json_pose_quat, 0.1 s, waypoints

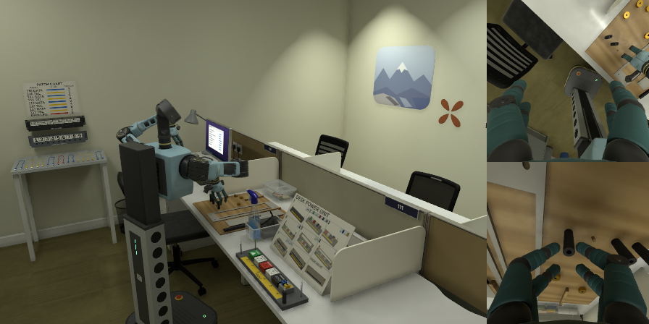R 450 52 809, 26 -3 -97, 13 99 0, 21, tips 18 -18 131, 19 19 131, -19 20 131, -19 -20 131. L 309 323 1126, 0 0 -100, 34 -94 0, 112, tips 19 66 131, 19 -66 131, -19 -66 131, -19 66 131. Base. Camera -924 -1514 1672, 68 68 -28, 70 -71 -2
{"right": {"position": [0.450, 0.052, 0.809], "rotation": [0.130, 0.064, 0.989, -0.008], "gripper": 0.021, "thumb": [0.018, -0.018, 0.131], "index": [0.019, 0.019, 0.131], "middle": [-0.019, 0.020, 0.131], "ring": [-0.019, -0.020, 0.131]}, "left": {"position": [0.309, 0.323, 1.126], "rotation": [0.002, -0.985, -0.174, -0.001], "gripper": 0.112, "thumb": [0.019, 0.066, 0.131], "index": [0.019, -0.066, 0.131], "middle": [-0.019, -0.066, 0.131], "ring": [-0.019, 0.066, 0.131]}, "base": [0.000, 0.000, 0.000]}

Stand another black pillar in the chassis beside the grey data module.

{"right": {"rotation": [0.133, 0.068, 0.989, -0.009], "gripper": 0.007, "thumb": [0.018, -0.011, 0.131], "index": [0.019, 0.013, 0.131], "middle": [-0.019, 0.013, 0.131], "ring": [-0.019, -0.013, 0.131]}}
